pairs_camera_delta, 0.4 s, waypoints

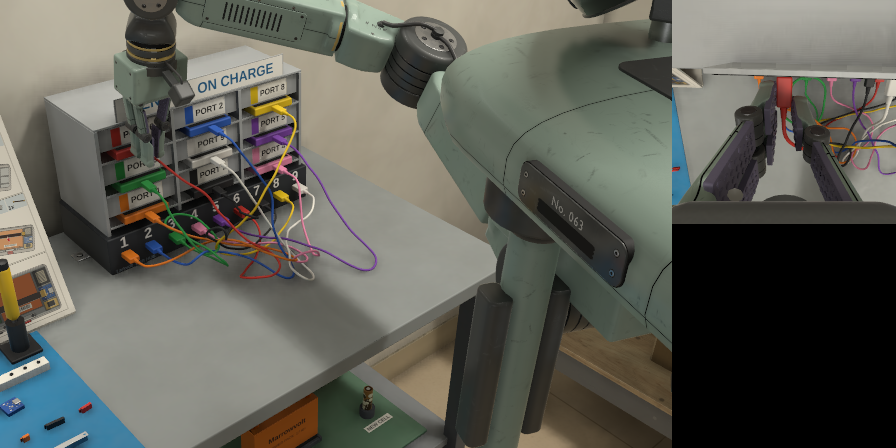R -266 -110 1185, -15 77 62, 73 -34 60, 12. Base. Camera 737, 2 -85 -52

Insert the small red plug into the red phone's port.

position x=+0 y=+0 z=+0 rotation rx=+0.7 ry=-0.5 rz=+0.9 grip=+10 | base forward=+0 left=+0 turn_left=+0.0
